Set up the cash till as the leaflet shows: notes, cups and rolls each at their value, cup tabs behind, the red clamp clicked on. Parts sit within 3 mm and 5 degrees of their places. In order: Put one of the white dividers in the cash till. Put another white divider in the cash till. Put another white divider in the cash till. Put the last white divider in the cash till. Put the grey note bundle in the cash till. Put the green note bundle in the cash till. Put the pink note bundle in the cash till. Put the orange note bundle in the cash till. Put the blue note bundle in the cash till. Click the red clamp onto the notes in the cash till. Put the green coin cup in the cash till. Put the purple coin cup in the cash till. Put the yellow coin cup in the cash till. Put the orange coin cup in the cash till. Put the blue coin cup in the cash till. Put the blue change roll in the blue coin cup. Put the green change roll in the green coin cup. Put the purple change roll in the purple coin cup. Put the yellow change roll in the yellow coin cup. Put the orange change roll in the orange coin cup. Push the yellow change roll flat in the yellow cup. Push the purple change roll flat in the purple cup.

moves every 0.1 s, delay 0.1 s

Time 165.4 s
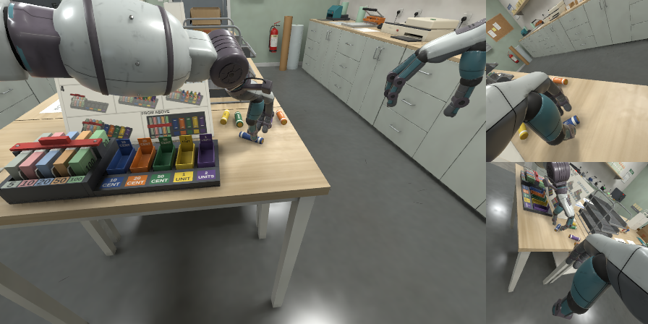C539 R600548367501600500415501552089t521503653i530612654m506612655e668530261 L512581393502600503447504415031t521468653i530417655m505416655e399508311 E493539

L500514501
L500512501
L500508500
hold
hold
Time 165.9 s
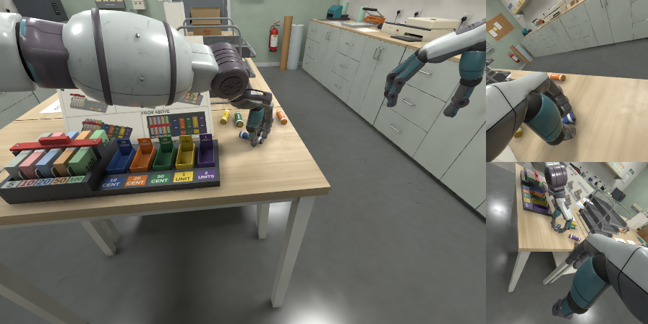C539 R600548367501600500415501552089t521503653i530612654m506612655e668530261 L512586394502600504448504415031t521468653i530417655m505416655e400511312 E493539

hold
hold
L501501500
Lt500501501
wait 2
Lt501496500i500504500m500504500
Lt501493500i500506500m500506500
Li500506500
Lt500493500i500506500m500506500
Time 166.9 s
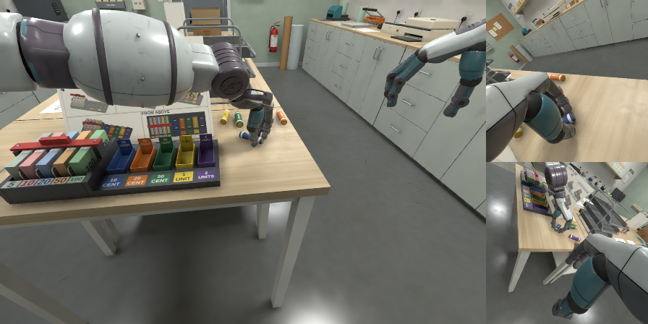C539 R600548367501600500415501552089t521503653i530612654m506612655e668530261 L512586394501600504448504415025t521465654i530420655m505420655e400511312 E493539

Lt500494500i500506500m500506500
Lt500498499i500502499m500501499
Lt501489497i500506498m501502498
Lt502480493i499511496m501505497
Lt503474491i499515495m501508497
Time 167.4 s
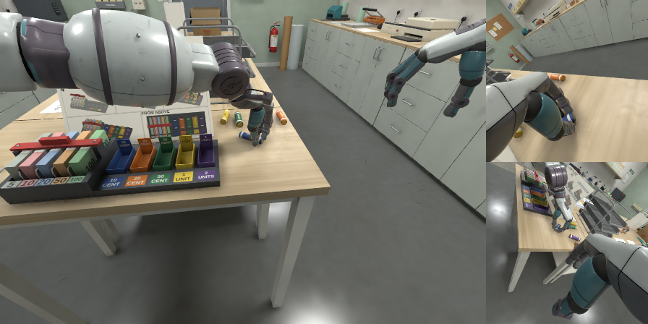C539 R600548367501600500415501552089t521503653i530612654m506612655e668530261 L512586394501600504448504415017t521462654i530424655m505424654e400511312 E493539

Lt502476492
L499498500i500516494
L498494500500501499500
L492486497499503498500m500508497e489494493
L482478492498505498500e479493487
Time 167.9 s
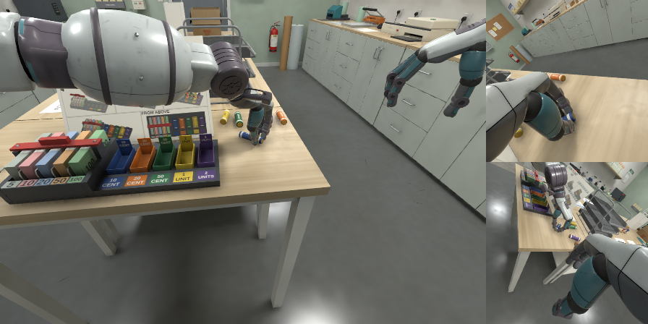C539 R600548367500600500415501552089t521503653i530612654m506612655e668530261 L512585393502600504447504415015t521460653i530425654m506424654e399511311 E493539

L470471486497508496500e467495480
L459470481495511495500
L452465481493514494500
L449469478491515494500
L447472477491516494500e461520474
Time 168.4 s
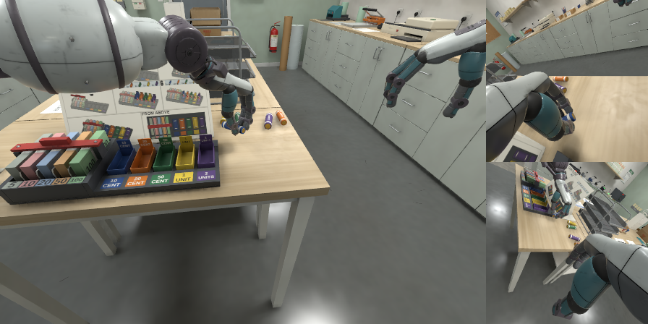C539 R600549367500600500415500552089t521503653i530612654m506612655e668530261 L495571386509600496434503425015t521460653i531425654m506424655e381512301 E493539

L446476476490517494500e467517475
L445481476489517494500e473517478
L443486476489517495500e478520482
L442491476489517496500e482516484
L443495475488518497500e486512486
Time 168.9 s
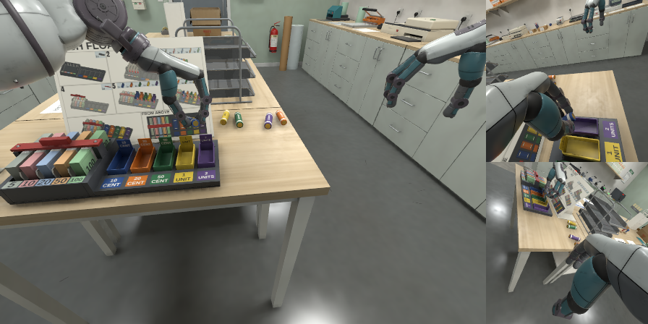C539 R600548367500600500415500552089t521503653i530612654m506612655e668530261 L467559372515596477415501447015t521460653i531425654m506424655e363522287 E493539

L444500474488518498500t504476492i499515495e490510490
L444507474487518498500e492511492
L447513476488517499500
L453517479489515500500
L463517484491512501500
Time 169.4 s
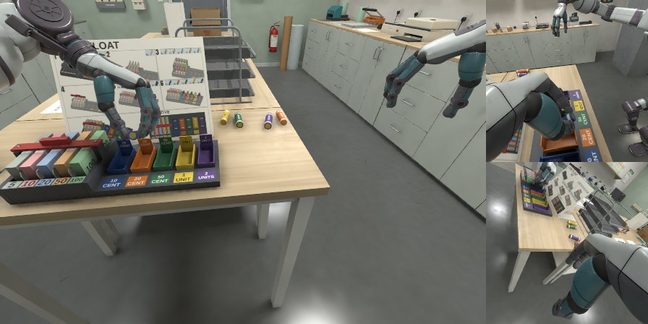C539 R600549367500600500415500552089t521503653i530612654m506612655e668530261 L436561357510589455403499476015t522459653i530425655m506424654e356529280 E493539

L475514489494509501500e500506501
L486508493496506501500e501500501
hold
L499500500
hold
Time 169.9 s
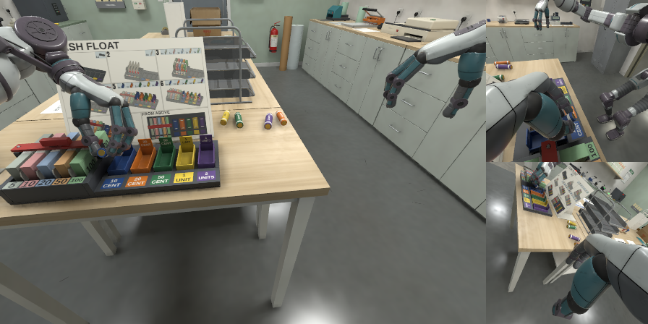C539 R600549367500600500415500552089t521503653i530612654m506612655e668530261 L424567351503584446401497490015t522459653i530425655m506424654e355532279 E493539

hold
L500504500
L501509499501500501500
L501515499
L500518500
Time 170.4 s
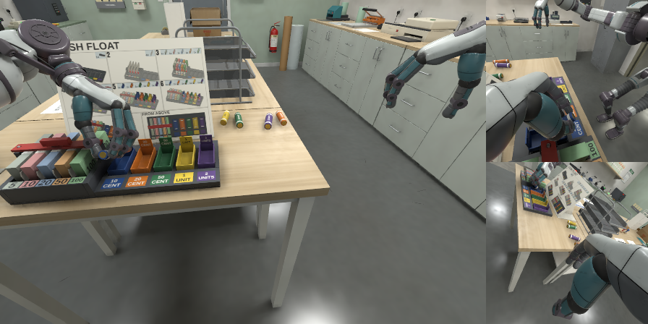C539 R600549367501600500415501552089t521503653i530612654m506612655e668531261 L424569351502584446401496490015t522459653i530425655m506424654e356533280 E493539

L500516501
L500509501
L500504500
hold
hold
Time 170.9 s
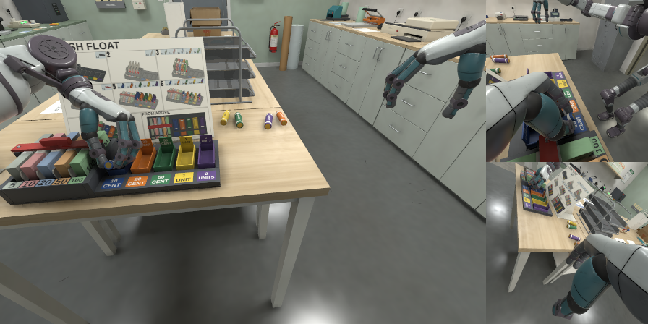C539 R600549367501600500415501552089t521503653i530612654m506612655e668530261 L424576352502584446401496490015t522459653i530425655m506424654e355536279 E493539

hold
L500500500t503482494i499512496m500506497
Lt501494498i500504499m500502499
Lt500501500i500499500m500499500
hold
Li500499500m500499500
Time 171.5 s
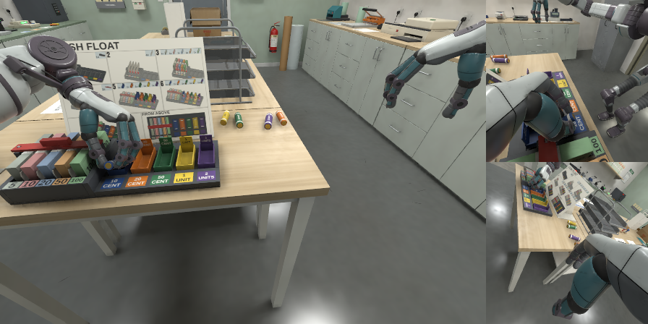C539 R600549367500600500415501552089t521503653i530612654m506612655e668531261 L424576351502584446401496490016t521461653i530424655m506423654e355536279 E493539

Lt500500499i500499500m500499500
Lt500502500i500497500m500497500
Lt500504500i500496500m500496500
Li500497500m500498500
Lt500502500
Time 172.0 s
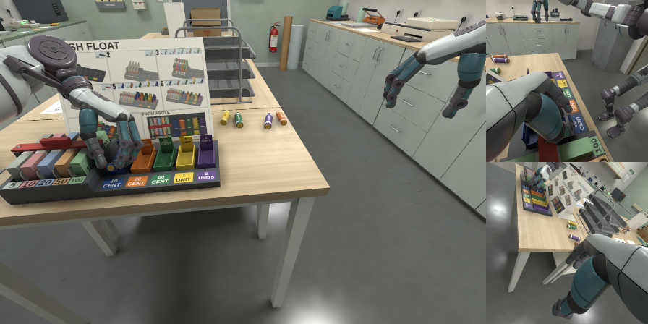C539 R600549367500600500415501552089t521503653i530612654m506612655e668531261 L424576351502584446401496490023t521463653i530420655m506420655e355536279 E493539

L500500499501500500500
L500497492508499498500
L500493485516499497500e478496469
L501490479519499496500e474496460
L503490479520498496500e476497459
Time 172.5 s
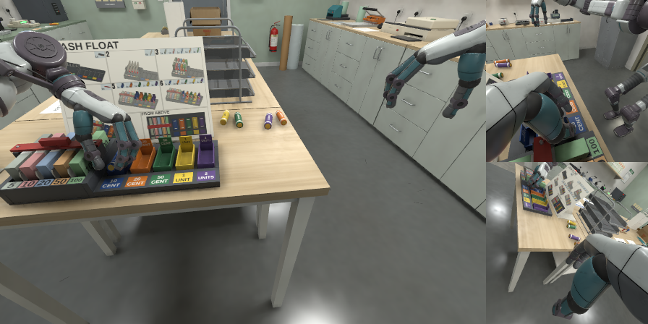C539 R600549367500600500415501552089t521503653i530612654m506612655e668530260 L424575349503590456401499489026t521465653i530419655m506419655e351535272 E493539

L509493486520498495500
L513496493520499495500
L512499498519499495500
L507500500518498496500
L503503502512499497500
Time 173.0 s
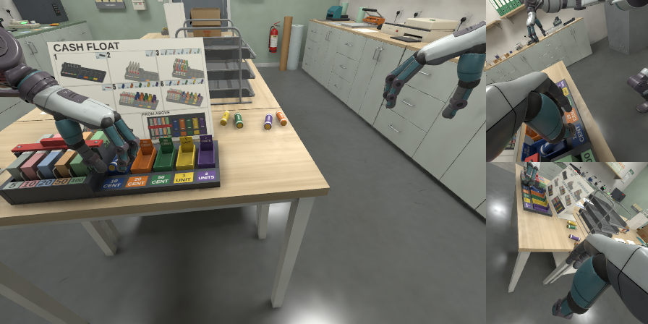C539 R600549367500600500415500552089t521503653i530612654m506612655e668531261 L429572344511599491401510488026t521465653i530419655m506419655e341536255 E493539

L500505504
L500507506
L500507507
L499505507
L499503507
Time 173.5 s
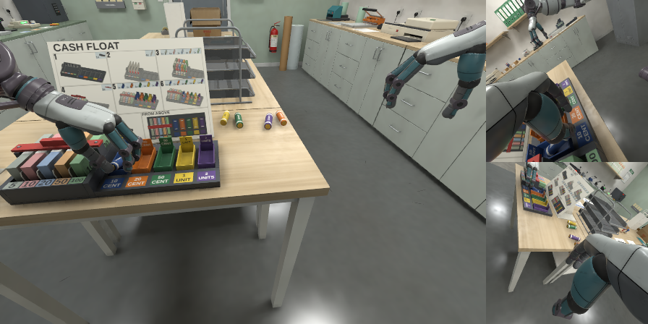C539 R600549367501600500415501552089t521503653i530612654m506612655e668530261 L430575347513599501402514489026t521465653i530419655m506419655e340538252 E493539

L499503507e502498505
L499504507
L499503508
L499503507
hold
